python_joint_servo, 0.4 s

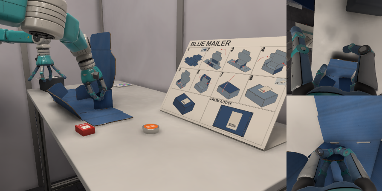R joints 74 27 -79 77 -117 72 119, 552 -87 50, 30 -1 -96, -62 76 -20, 1, tips 0 -7 121, 7 0 122, 0 7 124, -7 0 121. L joints 47 68 -53 108 -101 83 108, 424 331 84, 2 -6 -100, 49 87 -4, 58, tips 0 36 117, 92 0 112, 0 -36 117, -92 0 112. Torso joints 519. Base. Camera 247 -930 244, 50 84 -21, 85 -52 -2
right.servo_j([1.292, 0.472, -1.386, 1.341, -2.038, 1.250, 2.070])
right.gripper.move(0.001)
right.move_thumb(0.000, -0.007, 0.121)
right.move_index(0.007, 0.000, 0.122)
right.move_middle(0.000, 0.007, 0.124)
right.move_ring(-0.007, 0.000, 0.121)
left.servo_j([0.826, 1.183, -0.920, 1.891, -1.765, 1.455, 1.890])
left.gripper.move(0.058)
left.move_thumb(0.000, 0.036, 0.117)
left.move_index(0.092, 0.000, 0.112)
left.move_middle(0.000, -0.036, 0.117)
left.move_ring(-0.092, 0.000, 0.112)
torso.move(0.519)
base.move(0.000, 0.000, 0.000)

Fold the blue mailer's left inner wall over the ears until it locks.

right.servo_j([1.284, 0.455, -1.393, 1.315, -2.027, 1.244, 2.048])
right.gripper.move(0.000)
right.move_thumb(0.000, 0.018, 0.102)
right.move_index(-0.028, 0.000, 0.088)
right.move_middle(0.000, -0.030, 0.087)
right.move_ring(0.027, 0.000, 0.090)
left.servo_j([0.829, 1.189, -0.920, 1.890, -1.756, 1.462, 1.858])
left.gripper.move(0.059)
left.move_index(0.096, 0.000, 0.108)
left.move_ring(-0.096, 0.000, 0.108)
